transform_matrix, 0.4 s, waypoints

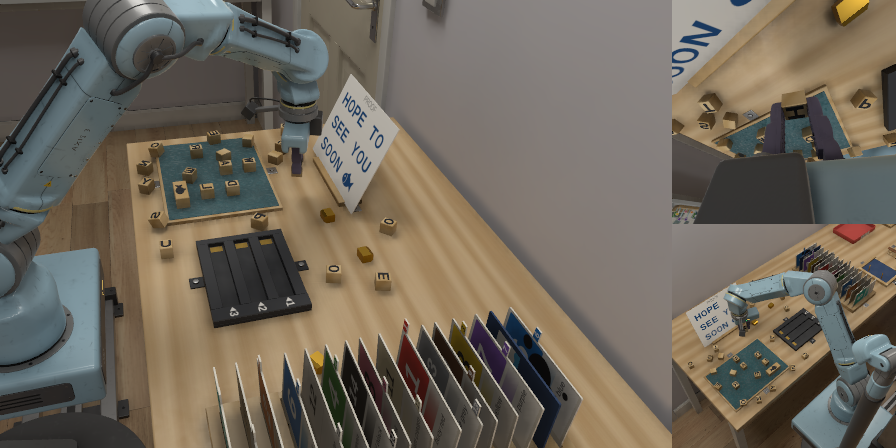R 565 136 68, 1 0 -100, -35 -94 0, 23. Camera 302 -829 632, 27 77 -58, 95 -30 5
matrix: 0.937 -0.349 0.010 0.565 -0.349 -0.937 0.000 0.136 0.009 -0.004 -1.000 0.068; gripper: 0.023

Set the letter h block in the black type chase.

matrix: 0.950 0.311 0.007 0.535 0.311 -0.950 0.000 0.041 0.007 0.002 -1.000 0.068; gripper: 0.017
